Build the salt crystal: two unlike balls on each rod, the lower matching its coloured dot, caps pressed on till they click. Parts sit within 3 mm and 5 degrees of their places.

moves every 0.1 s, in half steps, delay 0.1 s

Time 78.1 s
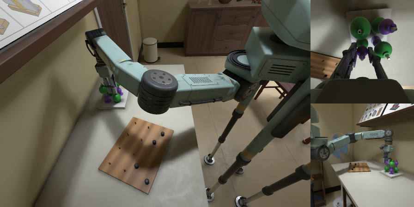C546 R442618393500600500511500599030e500565324

R500500500500500500506
hold
hold
R500498500
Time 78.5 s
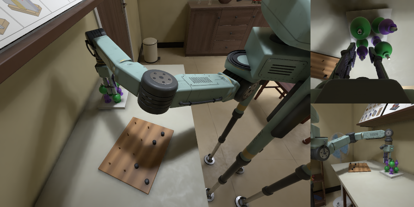C546 R442618393500600500511500599036e500565324

R500488500
R500474500
R502454500e507472507
R505438497
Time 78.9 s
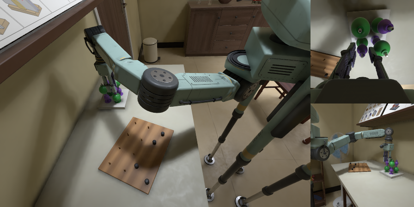C546 R443612393500600500511500599036e500562324

R515444485
R531460470
R550484455
R565506442
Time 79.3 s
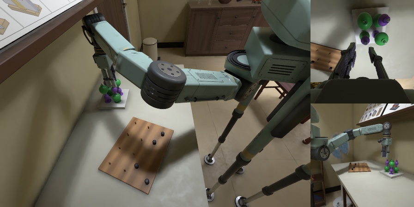C546 R449603387500600500511500599036e506557319

R575526434
R578534430
R580540429
R580540431e575516423
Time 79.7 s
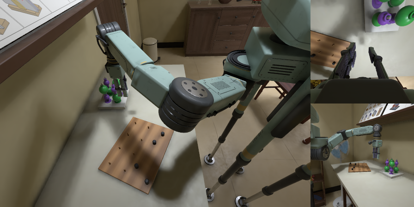C546 R465610373499600500511500599036e518560301

R580540429
R580538431
R580538431
R580540431
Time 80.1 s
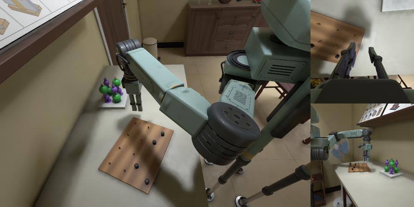C546 R481618358499600500511500599036e536565286

R580542429
R577542432
R570544439e597530463
R557542450
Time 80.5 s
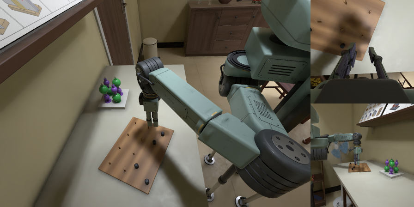C546 R497627344499600500511500599036e557572276

R540534463
R523522478
R510510490
hold
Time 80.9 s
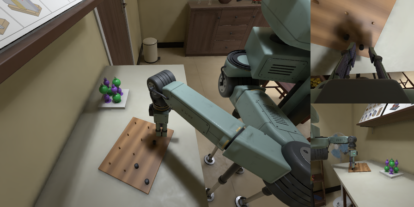C546 R503632338500600500511500599036e567576274

hold
hold
hold
R500506500500500500491
R500514500
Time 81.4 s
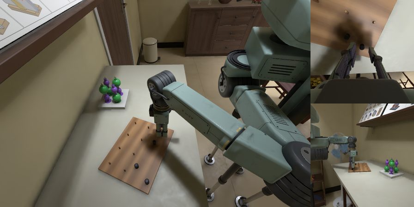C546 R503632338500600500511500599036e566576274

R500524500
R500530500
R500526500
R500516500
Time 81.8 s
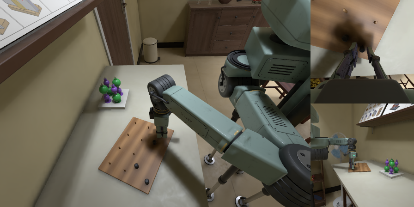C546 R503637338500600500511500599027e566578273

R500506500
hold
hold
R500500500500500500480
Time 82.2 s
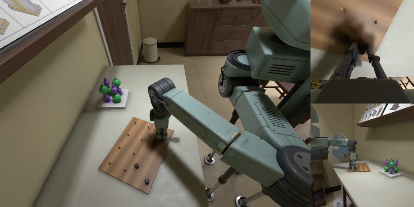C546 R503639338500600500511500599027e566579273

hold
hold
hold
hold
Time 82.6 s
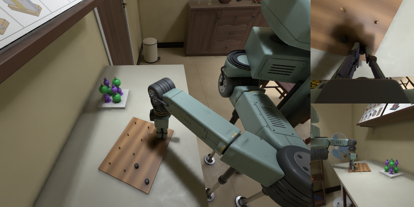C546 R503639338500600500511500599014e566579273

hold
hold
hold
R500494500
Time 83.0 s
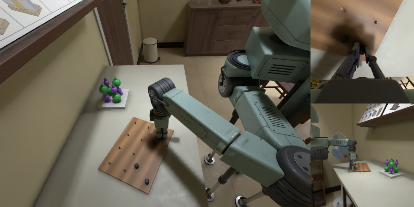C546 R503639338500600500511500599014e566579273

R500484500
R493468505
R479452514
R459446530
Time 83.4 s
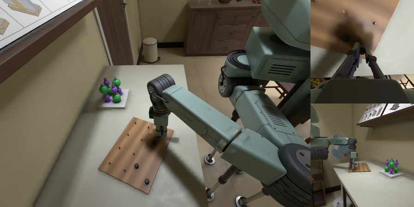C546 R501632340500600500511500599014e564575274

R440456545
R426460554
R418462561
R418460561
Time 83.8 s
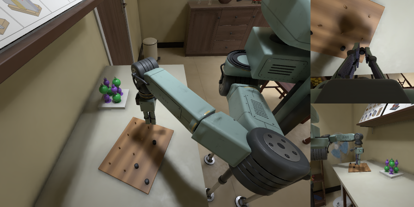C546 R487623350501600500511500599014e544569281

R416460560e411468553
R416462560e419470557
R418462561
R416460560
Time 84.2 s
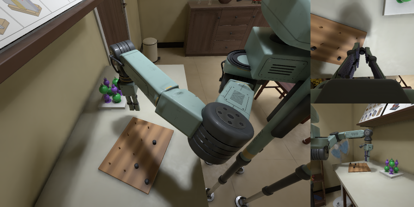C546 R469614364501600500511500599013e525563294

R416460560
R416460560
R414462562
R414468560
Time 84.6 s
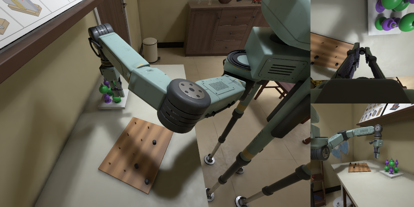C546 R452606377501600500511500599013e510559310

R412478562
R414488560
R424500554
R440504543
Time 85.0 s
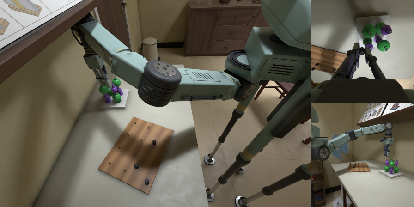C546 R434603390501600500511500599013e499560330

R460504526
R477504514
hold
R498502500
